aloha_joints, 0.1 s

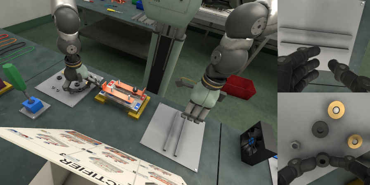R joints 98 28 -122 86 -62 9 -2, 576 -197 11, 0 0 -100, -87 50 0, 18, tips 0 -20 129, 23 94 136, 0 15 131, -23 91 138. L joints 111 47 -118 104 -74 11 148, 525 281 119, 0 -1 -100, -100 -5 0, 13, tips 0 16 145, 23 -15 146, 0 -15 147, -23 -15 147. Torso joints 726. Base. Camera 903 200 517, -66 -23 -72, -44 89 12
[1.932, 0.817, -2.058, 1.808, -1.295, 0.190, 2.575, 0.11, 0.000, 0.016, 0.145, 0.023, -0.015, 0.146, 0.000, -0.015, 0.147, -0.023, -0.015, 0.147, 1.707, 0.489, -2.128, 1.500, -1.085, 0.154, -0.037, 0.14, 0.000, -0.020, 0.129, 0.023, 0.094, 0.136, 0.000, 0.015, 0.131, -0.023, 0.091, 0.138, 0.726, 0.000, 0.000, 0.000]

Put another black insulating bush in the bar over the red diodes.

[1.933, 0.818, -2.058, 1.810, -1.295, 0.189, 2.575, 0.11, 0.000, 0.017, 0.145, 0.023, -0.015, 0.147, 0.000, -0.015, 0.147, -0.023, -0.015, 0.147, 1.751, 0.503, -2.106, 1.540, -1.125, 0.167, -0.019, 0.02, 0.000, -0.018, 0.127, 0.023, 0.094, 0.136, 0.000, 0.012, 0.129, -0.023, 0.087, 0.140, 0.726, 0.000, 0.000, 0.000]
